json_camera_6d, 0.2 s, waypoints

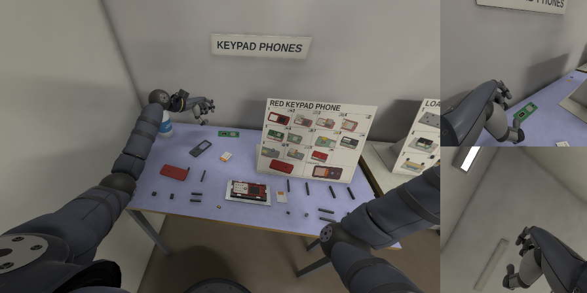R 469 -148 59, 75 -44 -50, -66 -50 -56, 28, tips 16 17 107, 16 77 107, 6 43 74, -10 40 66, -21 39 60. L -38 -123 724, 60 61 51, -40 79 -47, 28, tips 16 -17 107, 16 -77 108, 6 -44 74, -10 -40 66, -22 -39 60. Base. Head 17 45. Camera 552, 0 -70 -71
{"right": {"position": [0.469, -0.148, 0.059], "rotation": [0.001, -0.751, 0.661, -0.661, -0.496, -0.563], "gripper": 0.028, "thumb": [0.016, 0.017, 0.107], "index": [0.016, 0.077, 0.107], "middle": [0.006, 0.043, 0.074], "ring": [-0.010, 0.040, 0.066], "little": [-0.021, 0.039, 0.060]}, "left": {"position": [-0.038, -0.123, 0.724], "rotation": [0.692, -0.076, -0.718, -0.401, 0.786, -0.470], "gripper": 0.028, "thumb": [0.016, -0.017, 0.107], "index": [0.016, -0.077, 0.108], "middle": [0.006, -0.044, 0.074], "ring": [-0.010, -0.040, 0.066], "little": [-0.022, -0.039, 0.060]}, "base": [0.000, 0.000, 0.000], "head": [0.289, 0.792]}

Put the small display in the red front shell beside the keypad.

{"right": {"position": [0.489, -0.154, 0.090], "rotation": [-0.395, -0.755, 0.523, -0.421, -0.357, -0.834], "gripper": 0.028, "thumb": [0.016, 0.017, 0.107], "index": [0.016, 0.077, 0.107], "middle": [0.006, 0.043, 0.073], "ring": [-0.010, 0.040, 0.065], "little": [-0.021, 0.039, 0.060]}, "left": {"position": [-0.039, -0.123, 0.725], "rotation": [0.695, -0.075, -0.715, -0.399, 0.787, -0.470], "gripper": 0.028, "thumb": [0.016, -0.017, 0.107], "index": [0.016, -0.076, 0.108], "middle": [0.006, -0.044, 0.074], "ring": [-0.010, -0.040, 0.066], "little": [-0.021, -0.039, 0.059]}, "base": [0.000, 0.000, 0.000], "head": [0.289, 0.792]}
